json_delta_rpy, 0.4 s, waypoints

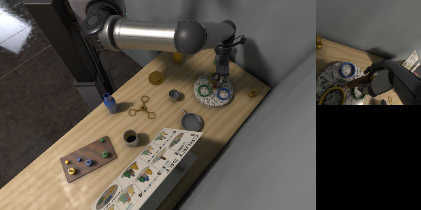R 514 -173 123, 0 1 -100, -2 -100 -1, 28, tips 13 19 105, 20 59 105, 5 60 105, -8 34 55. Base. Camera 234 -641 873, 1 42 -91, 100 -2 0

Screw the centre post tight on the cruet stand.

{"arm": {"position": {"x": -0.7, "y": 1.3, "z": 0.3}, "rotation": {"roll": -0.3, "pitch": -0.1, "yaw": 60.9}, "grip": 0.28, "thumb": {"thumb_x": 0.0, "thumb_y": 5.0, "thumb_z": 0.0}, "index": {"index_x": 0.0, "index_y": -4.0, "index_z": 0.0}, "middle": {"middle_x": 1.0, "middle_y": -5.0, "middle_z": 0.0}, "ring": {"ring_x": 0.0, "ring_y": 0.0, "ring_z": 0.1}}, "base": {"forward": -0.1, "left": 0.1, "turn_left": 0.0}}
